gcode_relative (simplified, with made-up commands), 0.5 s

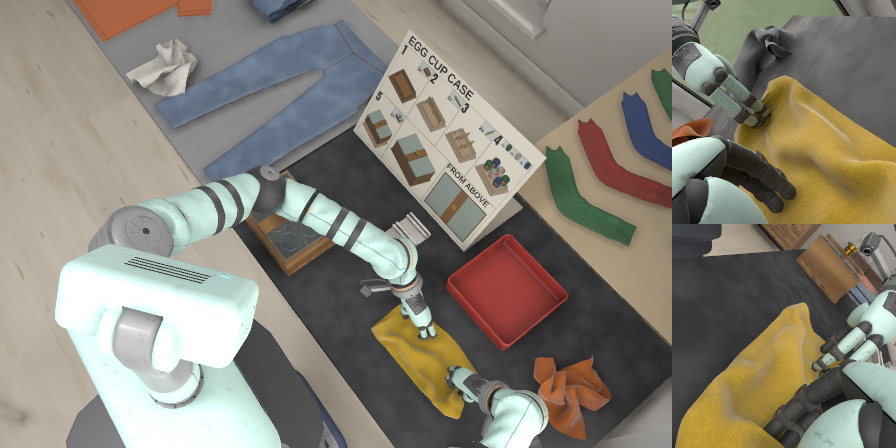R 440 -198 17, -1 3 -100, -3 100 3, 10, tips 12 28 104, 18 51 105, 4 51 105. L 451 -43 15, 1 -3 -100, -7 100 -3, 41, tips 13 -13 105, 18 -66 105, 4 -66 105. Base. Camera 122 -228 1228, 24 36 -90, 82 -57 0

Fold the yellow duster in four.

T1 G91 G1 X0.1 Y-5.1 Z0.7 A0.0 B0.0 C0.0 S23.4
T1 M100 (thumb) 0.1 -4.1 -0.2
T1 M100 (index) -0.1 3.5 -0.2
T1 M100 (middle) 0.0 4.3 -0.5
T2 G91 G1 X-0.4 Y5.5 Z-1.5 A0.0 B0.0 C0.0 S44.8
T2 M100 (thumb) -0.1 2.2 -0.1
T2 M100 (index) 0.0 -1.2 0.0
